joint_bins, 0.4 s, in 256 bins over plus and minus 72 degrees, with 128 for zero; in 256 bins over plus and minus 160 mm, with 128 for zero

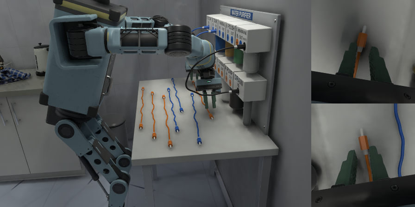R joints 109 5 -118 72 -94 88 -23, 527 -116 48, 1 -47 -88, -100 -3 0, 22. L joints 105 37 -110 89 -111 90 -32, 518 318 47, 0 47 -88, 100 2 1, 22. Torso joints 453. Base. Camera 305 -1186 529, -2 92 -39, 100 -1 -7

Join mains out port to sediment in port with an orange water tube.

124 129 125 127 125 124 128 51 124 129 126 125 124 122 126 51 128 128 128 128
